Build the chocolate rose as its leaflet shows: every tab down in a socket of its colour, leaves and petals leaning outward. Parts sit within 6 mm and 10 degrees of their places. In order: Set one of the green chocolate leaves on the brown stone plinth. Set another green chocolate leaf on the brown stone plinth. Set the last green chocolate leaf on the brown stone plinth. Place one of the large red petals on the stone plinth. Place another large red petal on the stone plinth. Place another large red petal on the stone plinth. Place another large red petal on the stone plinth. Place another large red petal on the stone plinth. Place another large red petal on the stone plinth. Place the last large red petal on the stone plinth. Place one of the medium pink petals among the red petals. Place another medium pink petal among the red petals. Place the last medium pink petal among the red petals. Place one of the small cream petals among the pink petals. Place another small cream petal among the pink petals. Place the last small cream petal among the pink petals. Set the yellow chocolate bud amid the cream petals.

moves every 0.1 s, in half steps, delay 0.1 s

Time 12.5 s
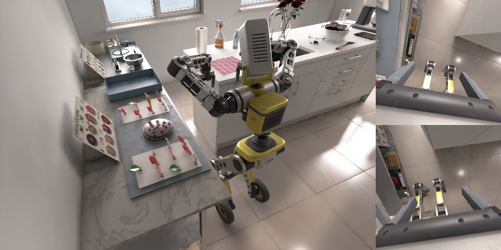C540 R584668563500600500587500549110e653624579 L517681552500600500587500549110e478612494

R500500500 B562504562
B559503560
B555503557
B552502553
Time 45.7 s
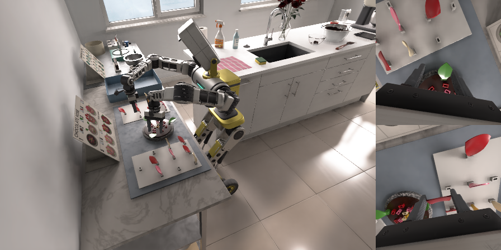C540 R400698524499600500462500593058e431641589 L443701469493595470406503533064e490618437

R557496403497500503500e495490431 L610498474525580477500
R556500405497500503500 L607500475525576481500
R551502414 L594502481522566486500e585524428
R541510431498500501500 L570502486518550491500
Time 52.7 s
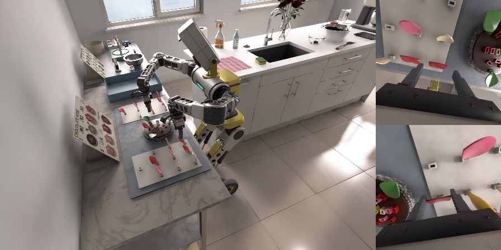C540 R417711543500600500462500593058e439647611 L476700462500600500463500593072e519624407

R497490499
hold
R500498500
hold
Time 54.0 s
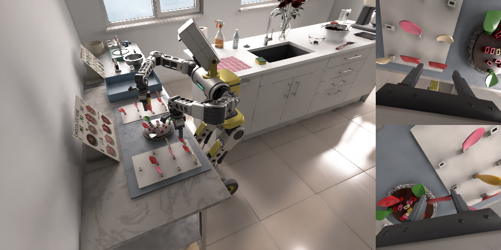C540 R418699528499600502501498600058e434640598 L476700462500600500463500593072e519624407

R508502425500558504500
R507506443500544504500
R504514464499528503500
R501520480498516501500
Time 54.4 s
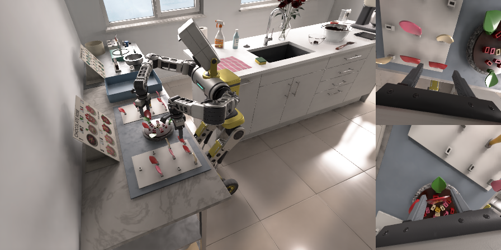C540 R420700512497600504542498591058e431638581 L476700461500600500463500593072e519624407

R499516492
R501510497
hold
hold
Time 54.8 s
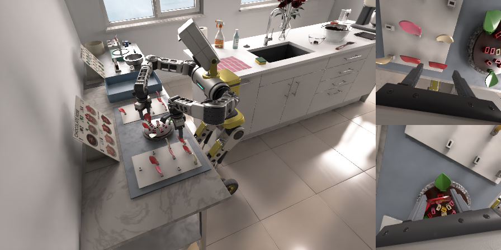C540 R420703509496600503548499587058e430640579 L476700462500600500463500593072e519624407

R498500501500502500500
hold
hold
R500502500 L500506500499500498500
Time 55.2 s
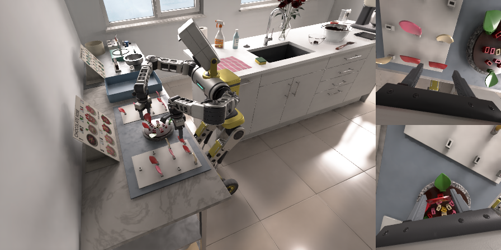C540 R420703509496600503549499587058e430640579 L476700462500600500463500593072e519624407

R498506501 L500514500
R498508501 L500530500
R498510501 L500542500498498501500
R500512500 L502550499
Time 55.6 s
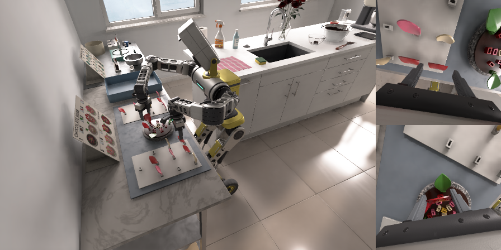C540 R419704509497600503549499587058e430640579 L476703462500600500463500593072e518626408

R500514500 L500548500500500500500
R502514499 L500534500
R502510499 L500520500
hold
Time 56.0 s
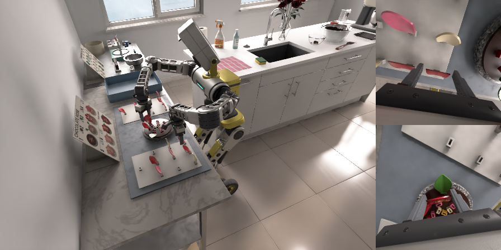C540 R419707510497600503549499587058e430642579 L476712462501600499463501593072e514630408

R500502500
hold
L500500500500500500483
hold
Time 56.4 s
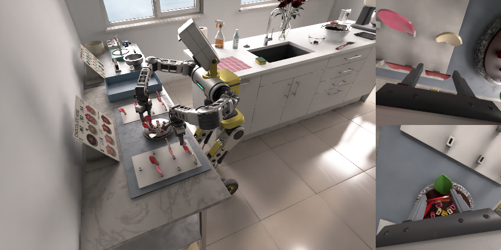C540 R420708509496600503549499587058e430642579 L476713462500600499463501593072e514630407

hold
hold
L500496500
L500492500500500500496
L499486498e507486501
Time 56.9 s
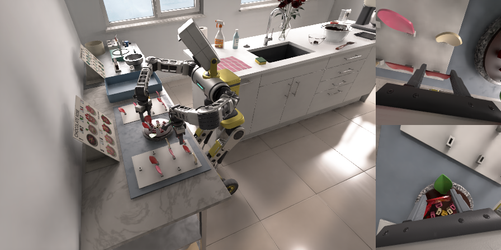C540 R420708510496600503549499587058e430642579 L476713462500600499463501593058e514630407

L499480498
L500480500
L500486500
hold
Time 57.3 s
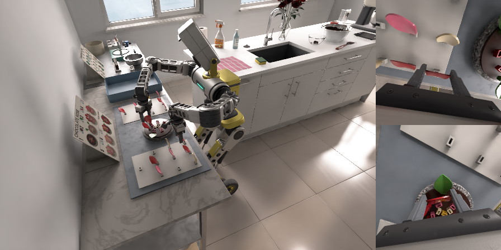C540 R420708510497600503549499587058e430642579 L476710461500600499463501593058e515628408

L498498501
hold
hold
hold
R500500500500500500510
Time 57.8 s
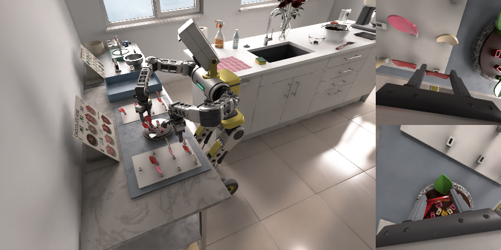C540 R419708510496600503549499587058e430642579 L476709461500600499463501593058e516628408

R500500500500500500506
hold
hold
R501492502 L498496501500498500500
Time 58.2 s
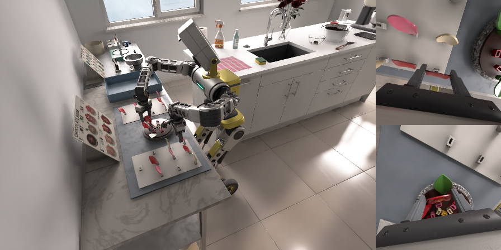C540 R420708510496600503549499587064e430642579 L476709461500600499463501593058e516628408

R500480506500498500500 L494488502500496500500
R504462520500492500500 L485478506500492500500
R509442542500484500500 L472468510498484501500
R511442569499472498504 L457466516498474501500
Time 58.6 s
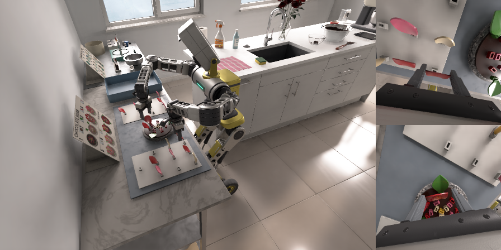C540 R420702513496600503545499589064e430640581 L474705462500600499458501591058e515626409

R517464593500462496500e524488594 L442476522498466501500
R520486611500454496504e534500607 L427488528498458501500
R523496623500448496500 L416496533497450503500
R523500629500446496500 L410498533497448503500
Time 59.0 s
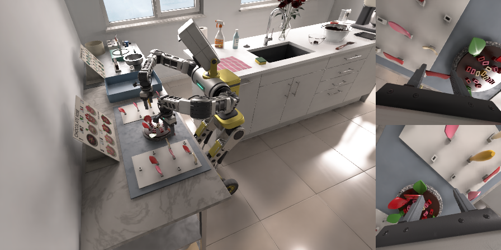C540 R424695533497600502517499598071e436637600 L460701467500600497435502576058e506623416

R524500631500446496500 L408500534497448503500e437498563
R523500623501450497500 L413500531498450505500e444500562
R520502611499456498500 L425500529498456505500e455504553
R516502586499464498500 L440502523500464504500e464508543
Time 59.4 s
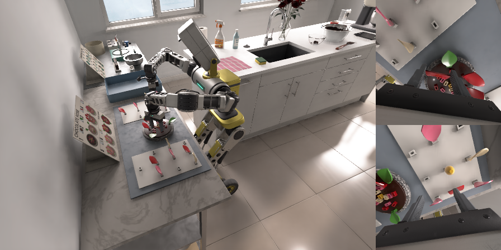C540 R429694560499600500479500598071e451644625 L441701475500600495411502546058e493623429

R513500562501474497500 L454504515499474503500
R506500536502484499500 L469506509499484503500
R502500516502492499500 L484508504501492502500
R500500506 L494510502501496502500
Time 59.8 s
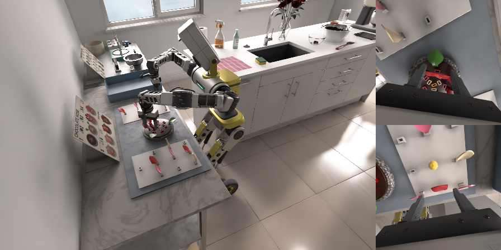C540 R432695571500600500463500593071e463649636 L433702478499600494405501530058e486625437

hold
L500504500
hold
L500500500
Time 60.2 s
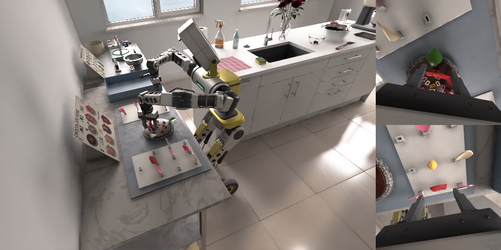C540 R432695572500600500462500593071e463649636 L432703478498600495404500529058e486626437

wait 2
R500508500 L500502500
R500520500 L500504500
R500540500499500498500 L500508500
R499558498 L500510500
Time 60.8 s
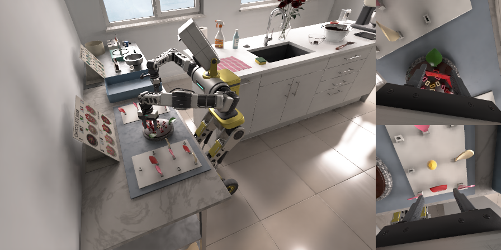C540 R432697572500600500463500593071e463650636 L432703478498600495404500529058e486626437

R500568500 L500514500
R500564500 L500514500
R500546500 L500512500
R500526500 L500510500
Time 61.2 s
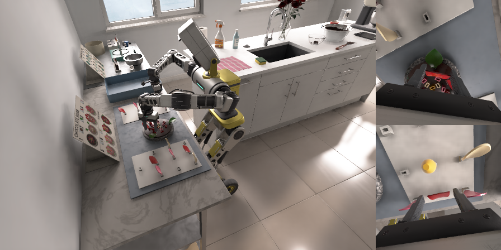C540 R432710572501600500463500593071e464652636 L432706478498600495404500529058e485627437

R500510500
hold
R500500500
R500500500500500500484
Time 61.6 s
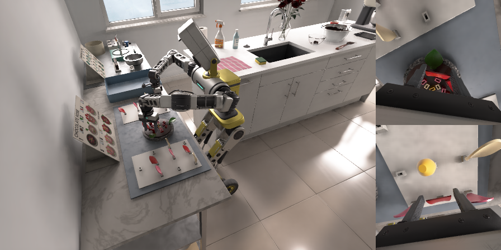C540 R432713572501600500463500593071e463652636 L432707478498600495404500529058e485628437

hold
hold
hold
R500496500
R500492500500500500496
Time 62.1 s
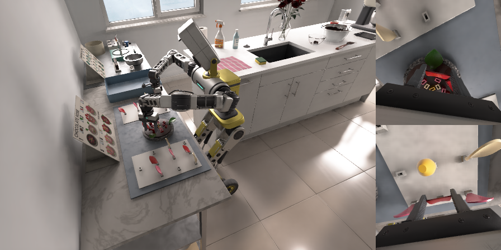C540 R432713572501600500462500593058e463652636 L432707478498600495404500529058e485628437

R499486498
R499480498
R498480501
R500486500
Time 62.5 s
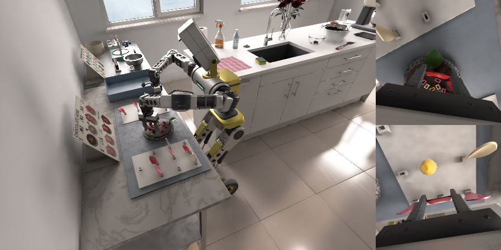C540 R432711572501600500462500593058e463652636 L432707478498600495404500529058e485628437

R500494500
R500498500
hold
hold
L500500500499500498510
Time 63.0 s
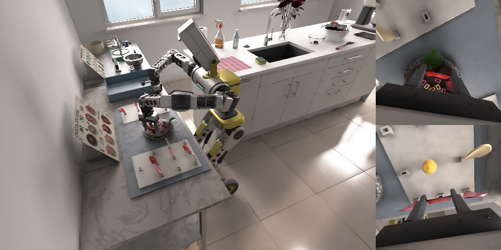C540 R432709572501600500462500593058e464652636 L432707478498600495404500529058e485628437

L500500500499500498506
hold
hold
R499492498500504500500 L501496497
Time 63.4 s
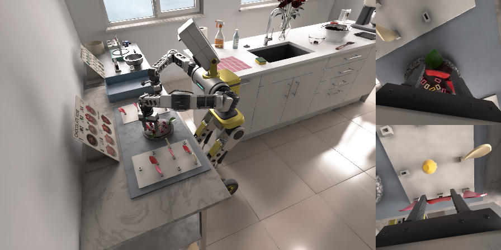C540 R432709572501600500462500593058e464652636 L432707478499600494404501529064e485628437

R501480491500508500500 L502486495500502500500
R502456478500520500500 L503472481500508500500
R504430464502536499500 L504464464502516499500
R504426446503554501500e453464461 L506470441502528499504e531488461
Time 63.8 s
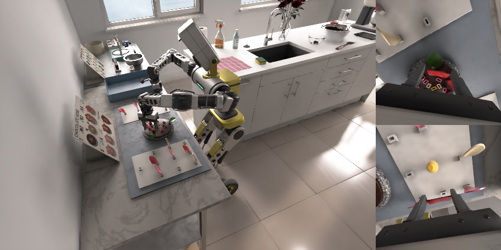C540 R432702568501600500473500596058e462651635 L433703476499600495406501533064e486627436

R505442429503570501500e444456448 L509484418501538497500e540498449
R506466420503580501500e441458436 L515496401503548497506e546512438
R508486414503586501500e442464429 L516500387503554497500e550518434
R509498412501590502500e446468423 L516500381503556497500e551520440
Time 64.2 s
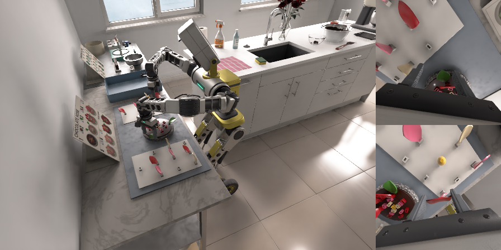C540 R433691553500600502525498597058e450642624 L435700457499600497420501560071e494627425

R506500411501590502500e451470419 L514500382501556497500e550522447
R507502413502588504500e459472415 L513502391502552499500e543522456
R508502414502586504500e465474415 L512500408502544499500e536518468
R507510423500580504500e474480422 L510502431502534499500e524514479
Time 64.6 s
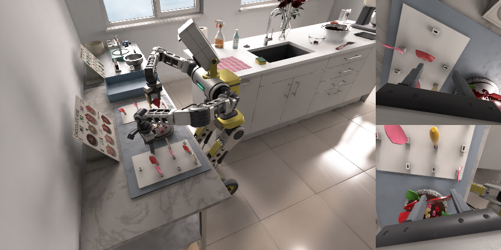C540 R434691534500600504579497561058e439635606 L437700433500600499449500586071e505631413

R504522436499568503500 L506506452500524500500
R502538454501550502500 L504508472499514498500
R503550471501532502500 L500508489
R502546484499516503500 L499506498
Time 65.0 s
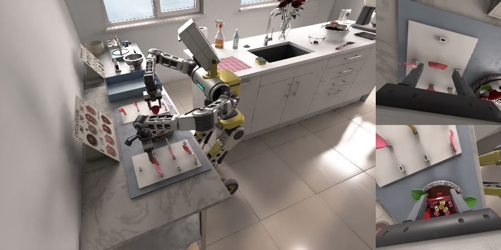C540 R435697521500600505598499520058e434633592 L439701424500600500463500593071e508634410

R500532494498506501500 L500504500
R499514498
hold
R501500502
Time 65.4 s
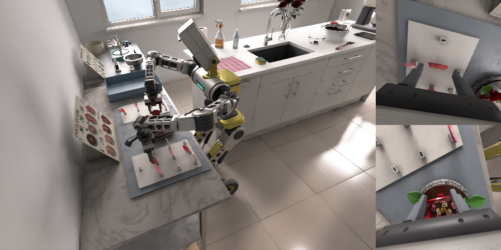C540 R435703520500600504599499516058e433636589 L439702424500600500463500593071e508634410

hold
hold
R500502500 L500504500
R498506501 L500512500
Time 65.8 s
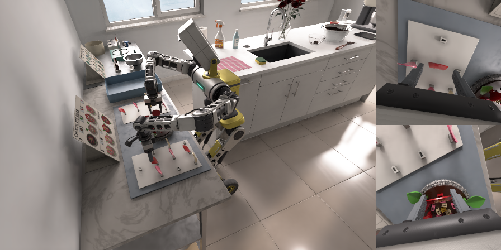C540 R435703520500600504599499516058e433636589 L439702424500600500463500593071e508634410

R499508503 L500526500
R500510500 L499536498
R502512499 L499540498
R500516500 L500540500
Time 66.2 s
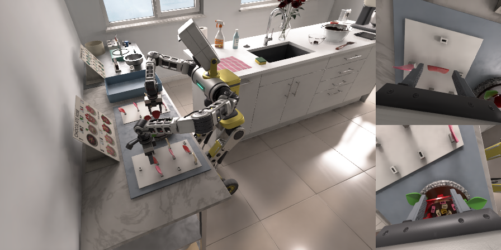C540 R435705520500600504599499516058e432637589 L439708423500600500463500593071e507637409

R500514500 L498528501
R500510500 L498516501
L500506500
hold
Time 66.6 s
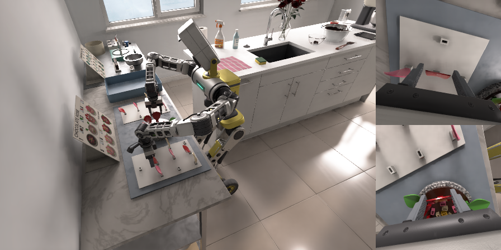C540 R435708520500600504599499516058e432638589 L438713424500600500463500593071e506640409

hold
L500500500500500500484
hold
hold
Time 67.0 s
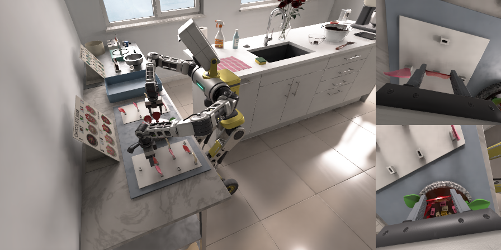C540 R435707520500600504599499516058e432638589 L438713424500600500463500593058e506640409

hold
L500498500500500500496
L500494500
L500488500
L500482500
L499480498e502482504
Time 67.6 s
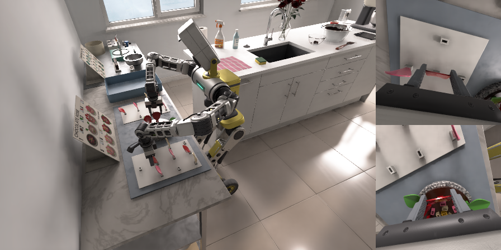C540 R435707520500600504599499516058e432638589 L438712424500600500463500593058e507639409

L499482498e499488503
L498488501e499492503
Le498500501
hold
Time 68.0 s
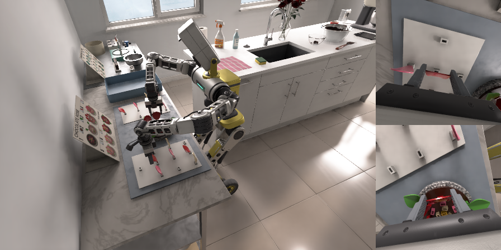C540 R435707520500600504599499516058e432638589 L438709423500600500463500593058e507637410

hold
R500500500500498500510
R500500500500498500506
hold
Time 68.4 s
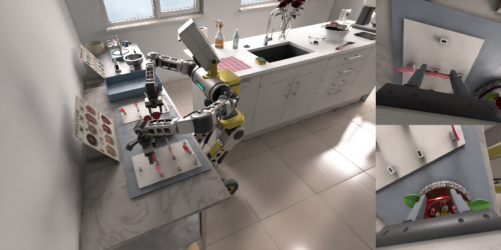C540 R435707520500600504599499516067e432638589 L438709423500600500463500593058e507637410

hold
R500498500 L500498500
R496488502500498500500 L502490504500496500500
R490474502500494500500 L503478512500490500500
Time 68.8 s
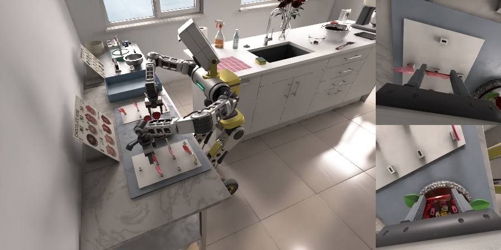C540 R435707520500600504599499517064e432638589 L438708423500600500462500593058e507637410

R473462509500482500500 L504464526500478500500
R454460515498466501503 L509458542499464498500
R427474524497448503500 L511468558497448499500
R405490531498434505503e508504529 L515486572497436499500e490468517
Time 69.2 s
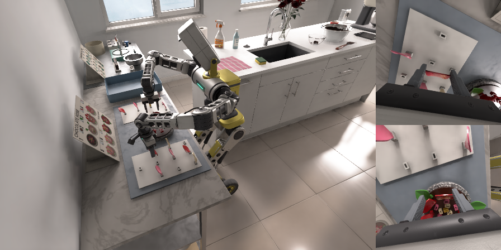C540 R428699523499600503594500535067e433637592 L440701430501600499444501583058e507633410

R389500535499422507500 L517496582497428499500e484468524
R379500537499414507500 L517498588497422499500e481470527
R378500540501410508500 L518500590500420500500e476472531
R376500540502410510500 L518500590498418501500
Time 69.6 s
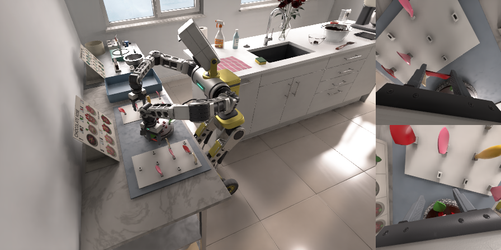C540 R403699531493600499559504581069e434639597 L443700448502600497409503542058e504627415

R377500538503410512500 L519500587498418501500
R379502537505412511503 L517500588498420501500
R390502533505420511500 L515500584498424501500
R404506529505430511500 L517500577496430502500e474470552
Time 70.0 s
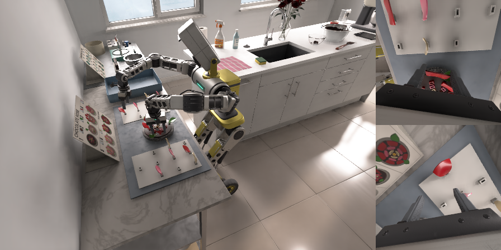C540 R378699540488599496498504600072e433642596 L448700467503600497401502484058e499621424

R429516521504448509500 L513502564498440501500e479472548
R452528514503466507500 L510504550498454501500e484474546
R474532504502480506500 L507510534500472500500e491468547
R490526502 L505514517500484500500e497464549
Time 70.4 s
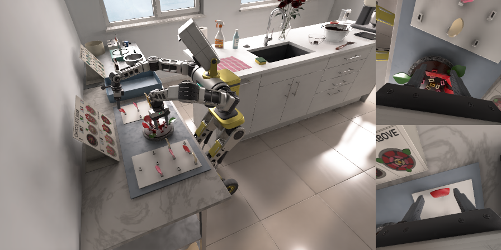C540 R364703544485599493464501593072e431646590 L450701480503600496415501447058e494615434

R497514499 L500512506500492500500e500478530
L500508500
R501502497
L500500500
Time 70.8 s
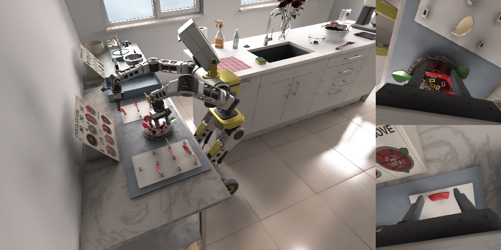C540 R363706544484598493463500593072e431648589 L451703481504600496418501442058e493610441

hold
hold
R500506500 L500502500
R500512500 L500506500
